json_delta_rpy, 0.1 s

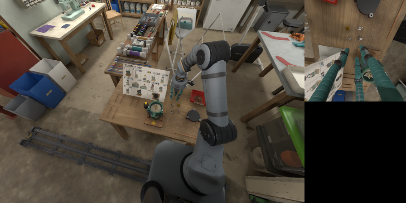R 540 141 198, -2 0 -100, -60 -80 1, 41. Base. Head 15 57. Camera 7 186 914, 52 14 -84, 25 -97 0

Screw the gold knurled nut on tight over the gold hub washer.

{"arm": {"position": {"x": 9.4, "y": -10.9, "z": -23.2}, "rotation": {"roll": 0.0, "pitch": 0.3, "yaw": 3.3}}}
